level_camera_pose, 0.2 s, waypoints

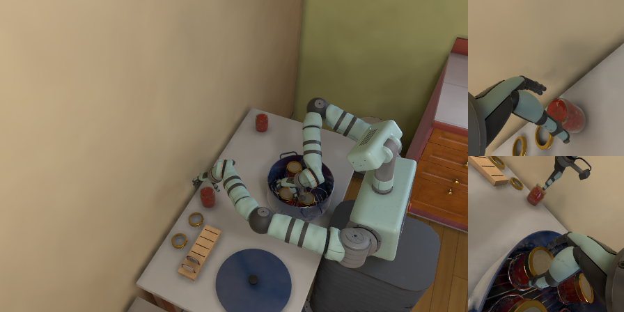R 163 1403 984, 0 100 1, -83 -1 56, 58, tips 12 4 105, 17 75 105, 2 75 105. L -173 1394 1024, 0 100 0, 93 0 -36, 81, tips 13 10 103, 18 -88 105, 4 -89 106. Base. Camera 2345, -3 76 65, 100 4 0
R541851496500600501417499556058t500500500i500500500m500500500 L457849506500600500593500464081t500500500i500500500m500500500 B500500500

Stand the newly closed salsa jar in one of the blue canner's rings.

R541851496500600502417499556043t502525498i499482499m501491499 L456852505500600500593500464067t500488502i500511501m500510499
